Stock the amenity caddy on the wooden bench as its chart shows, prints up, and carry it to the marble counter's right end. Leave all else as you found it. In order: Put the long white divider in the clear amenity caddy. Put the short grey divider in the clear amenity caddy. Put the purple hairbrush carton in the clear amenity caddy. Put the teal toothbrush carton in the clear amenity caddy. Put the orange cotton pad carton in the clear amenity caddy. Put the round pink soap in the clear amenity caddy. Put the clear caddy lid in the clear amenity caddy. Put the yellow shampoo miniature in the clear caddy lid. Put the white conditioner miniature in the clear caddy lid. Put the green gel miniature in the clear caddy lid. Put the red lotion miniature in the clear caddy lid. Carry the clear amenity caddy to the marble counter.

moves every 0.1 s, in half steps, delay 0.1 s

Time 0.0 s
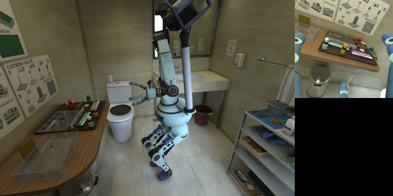C524 R471586449400507494496517598142t500418647i571541647m429541647e519506494

hold
B502502499
B506505495
B512511491
B519517486
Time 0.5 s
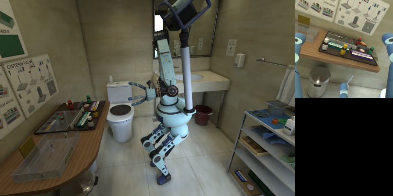C524 R470586448400507495496517598142t500418647i571541647m429541647e519506493

B525522482
B529525478
B533528476
B537532473
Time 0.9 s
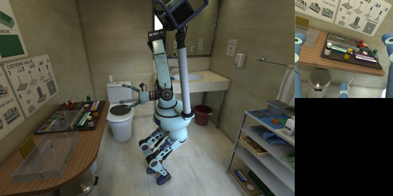C524 R459586438400507501502517598142t500418647i571541647m429541647e512506481

B539534472
B540534471
B541534470
B540534470
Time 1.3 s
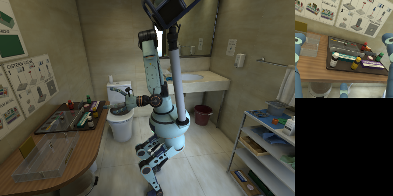C524 R442586423401507510511517598142t500418647i571541647m429541647e498506463

B538533472
B536531474
B532528476
B528524479
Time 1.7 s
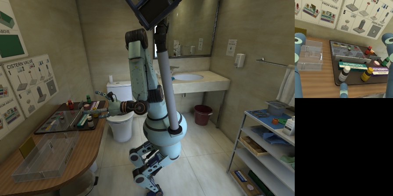C524 R425586411402507518519517597142t500418647i571541647m429541647e484506445

B523520483
B517515487
B511510491
hold
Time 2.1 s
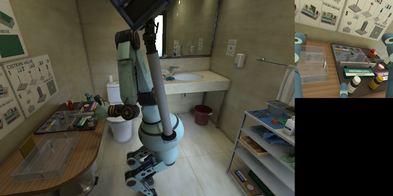C524 R414586405403507523524517596142t500418647i571541647m429541647e474506435

hold
hold
hold
hold
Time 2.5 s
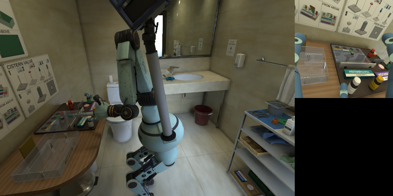C524 R414586405403507523524517596142t500418647i571541647m429541647e473506434

hold
hold
R494504511493508500500t500509500i492495500m508495500
R487506523487516497500t500512500i490494500m510494500
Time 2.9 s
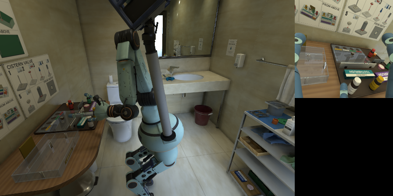C524 R414586405403507524525518595142t500418647i571541647m429541647e473506434

R485508529482522497500t500511500i490495500m510495500
R485510533480524497500t500508499i491495499m509495499
R485512536477526500500t500506500i491495500m509495500
R484512541474532501500t500505500i491494500m509494500
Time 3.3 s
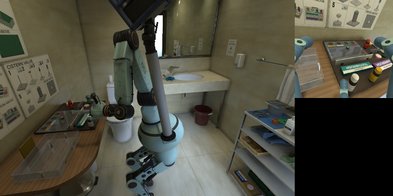C524 R411588413408513538540530586117t500432647i557533647m443533647e471506435

R485516546472536501500t500506500i490494500m510494500
R485518549469540501500t500507500i490494500m510494500
R488518549466542505500t500508500i490495500m510495500
R490516546465544506500t500508500i490494500m510494500
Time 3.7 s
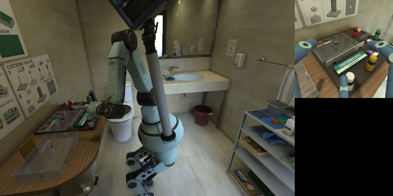C524 R408592423422523558561548563095t500440647i546526647m454526647e469507436

R493518545465544506500t500508500i490494500m510494500
R494518544467544507500t500508500i490494500m510494500
R496518538467546510500t500509500i489494500m511494500
R499516534469546511500t500511500i489494500m511494500
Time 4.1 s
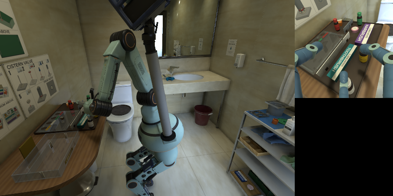C524 R407596434442536573573564525071t500450647i535520647m465520647e466507438

R499516532470546513500t500512500i489494500m511494500
R498516529471544515500t500512500i493496500m506496500
R499514524471546515500t500512500i495497500m505497500
R500514523472546517500t500513500i496498500m504498500
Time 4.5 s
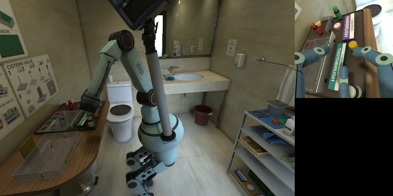C524 R407600441465549580567573485045t500464647i524514647m476514647e464507440

R498512519474546518500t500503499i495497498m505497498
R497512518474546518500t500510496i484491493m516491493
R495510514474546518500t500503499i496498499m504498499
R494508511475548519500t500512497i489494495m511494495
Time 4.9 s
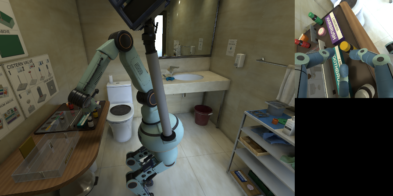C524 R408603444486562577545574449023t500475645i514508644m486508644e463507443

R491508508475548519500t500499502i508504503m492504503
R490506507478548519500t500499502m493504503
R487504507478548519500i509505504
R484504505477548520500
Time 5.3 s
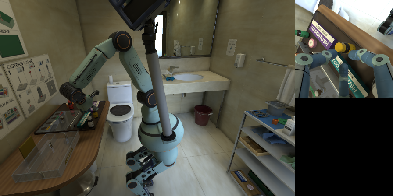C524 R406605446503574567511567426027t500477646i518510645m482510646e461507445

R482500504480548520500
R479498501481548521500
R476498502480548520500
R473494502480548520500
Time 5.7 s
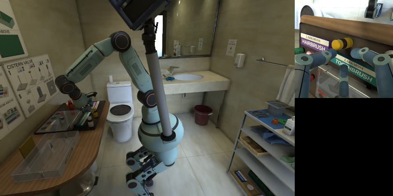C524 R402606446513584552472553420031t500476647i520512647m480512647e460507448

R469490504481548521500
R466488505483550519500
R461486505481550518500
R455484506481548521500
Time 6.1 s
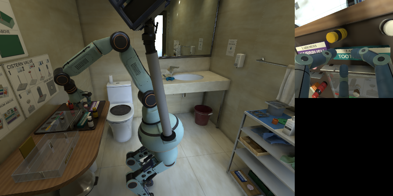C524 R395604446516593534437536431031t500476647i520512647m480512647e459507450

R450480510481550521500
R447478513483550519500
R449482514483548519500
R453484515481548518500
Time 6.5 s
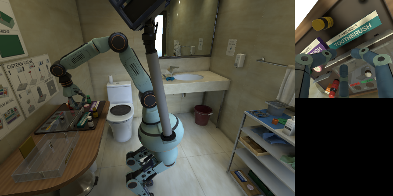C524 R384600448511598516411517457031t500476647i520512647m480512647e458508453

R462490514481550518500
R470498513484546518500
R484518508490528513500
R496536502
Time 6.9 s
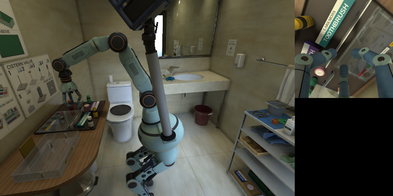C524 R376599450501600501401501489031t500476647i520512647m480512647e457508455

R500528500499500502500
R500510500
hold
hold
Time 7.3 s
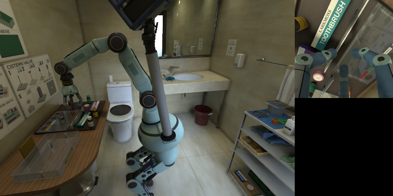C524 R376603450500600500400500490031t500476647i520512647m480512647e457508456

R500514500
R503530500
R503540500
R503542500
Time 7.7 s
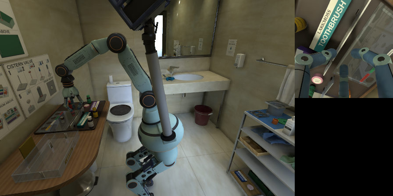C524 R376607450500600500400500490031t500476647i520512647m480512647e456509456

R503542500
R503540500
R503538500
R502532501498500499500
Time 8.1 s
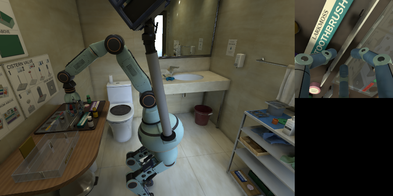C524 R377617450500600500401500490031t500476647i520512647m480512647e452510455

R500518500
hold
hold
hold
Rt500505500i495497500m504497500
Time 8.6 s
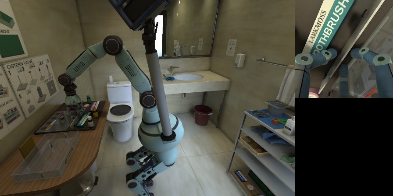C524 R377620450501600499401501490031t500476647i520512647m480512647e450511455

hold
Rt500505500m505497500
Rt500505500i495497500m505498500
Rt500505500i495497500m505498500
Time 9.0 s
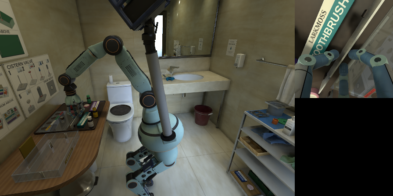C524 R377620450501600499401501490021t500481647i516509647m484509647e450511455

Rt500505500i495497500m505497500
Rt500505500i495497500m505497500
Rt500505500i495497500m505497500
Rt500505500i495497500m505497500
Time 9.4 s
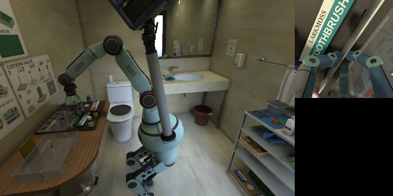C524 R377620450501600499401501490008t500488647i510506647m489506647e450511455

Rt500501500i494497500m505497500
Rt500502499i498498499m504497499
Rt500507496i492494494m508495494
Rt500514493i486491490m514491490
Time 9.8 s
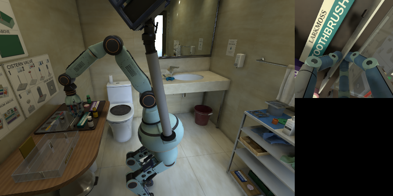C524 R377620450501600499401501490003t500488647i507505648m493505648e450511455

Rt500517490i481488486m518489486
R500494500i483489487m517489488
R500480500t500516491
R500466500t500515492
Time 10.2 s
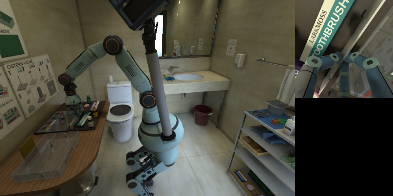C524 R377619450501600499401501490000t500491646i506504646m494504646e451511455

R501458496i484488488
R502456484
R504458465
R506468442500498500500
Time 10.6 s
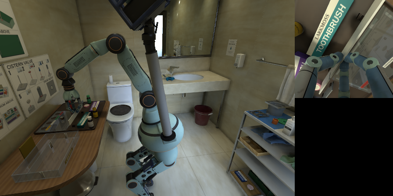C524 R377610447500600499400500490000t500490646i506504646m494504646e454509455

R509482419
R512492406498500499500m516488488
R511496400
R511496400496498499500
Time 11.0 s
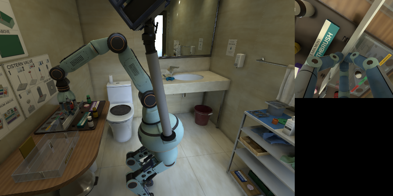C524 R379606430501600500401501489000t500490646i506504646m494504646e456509452

R512496398
R514498400
R512498401
R511496400496498499500
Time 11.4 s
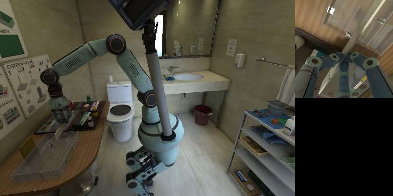C524 R382605408501600499401501489000t500490646i506504646m494504646e454510446

R511496400
R512498401t500516491i485487488m515488488
R511498403497498500500
R510500414
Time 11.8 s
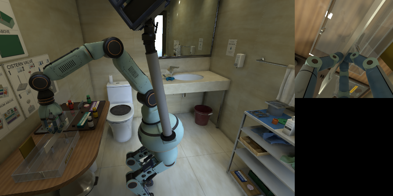C524 R385605386501600497401501488000t500490646i506504646m494504646e451514438

R508506430
R506514452
R504522475
R500520490
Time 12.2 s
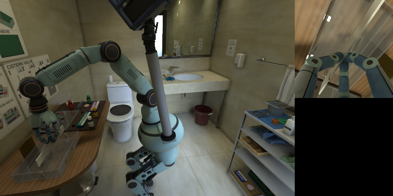C524 R386607372501600497401501487000t500490646i506504646m494504646e448518430

Ri485487488m514487489
hold
R502500501498500499500
hold
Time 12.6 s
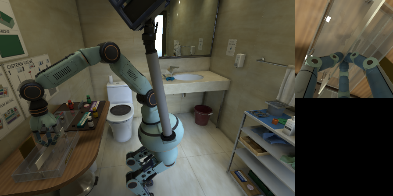C524 R386609372501600496401501487000t500490646i506504646m494504646e447519429

hold
R499500502
R500500503500500497500
R500504503
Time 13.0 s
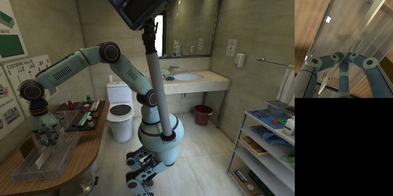C524 R386609372502600496401501487000t500490646i506504646m494504646e447519429

R499510502
R499508502
R499504504i486486489
R499506504503500500500
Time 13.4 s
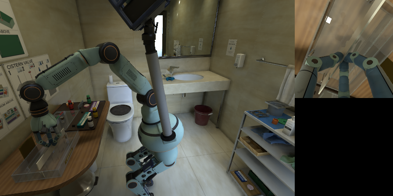C524 R386610373503600496401502487000t500490646i506503646m494504646e447520429

R500510500506500499500
R501514498506500499500
R501516498504500501500
R500522497
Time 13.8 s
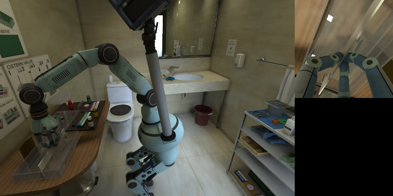C524 R386613373503600499401503487000t500490647i506503646m494503646e446521428

R500528497t500517490m513487489
R500528500
R500522500
R502516501
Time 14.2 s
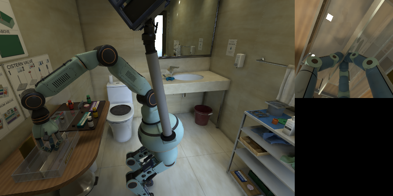C524 R386618373503600500401503487000t500490646i506503646m494503646e444522427

R500512500
hold
R500502500
hold
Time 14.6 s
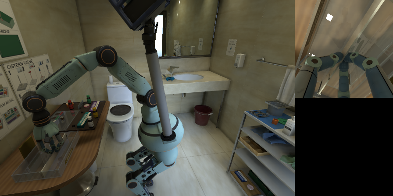C524 R386620373503600500401503487000t500490647i506503646m494503646e444523426

hold
Rt500509496i493493495m506493496
Rt500499500i499500500m501500500
R500500500t500498500i502501500m498501500
Rt500496500i504502500m496502500
Rt500490499i510505499m490505499
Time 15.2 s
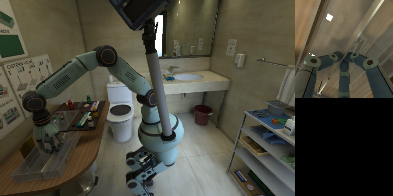C524 R386620373503600500401503487004t500488647i507505647m493505646e444523426

Rt500485499i514508500m486507500
Rt500491499i512506500m489506500
Rt500497501i507504501
Rt500501500
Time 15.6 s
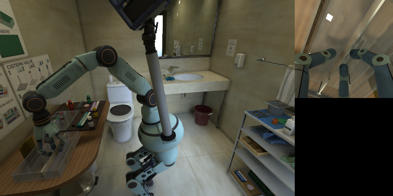C524 R386620373503600500401503487030t500475646i519511646m481511646e444523426

hold
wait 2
R500490500
R500476500
R498464509499500502500
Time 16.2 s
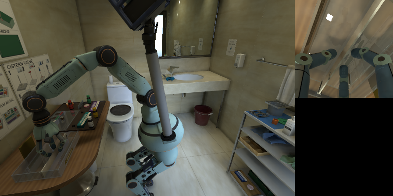C524 R386619373503600500401503487032t500476646i521512647m479512646e444523426

R495458524498500503500
R492462547496500505500
R488472569496500509500
R484484586493500512500
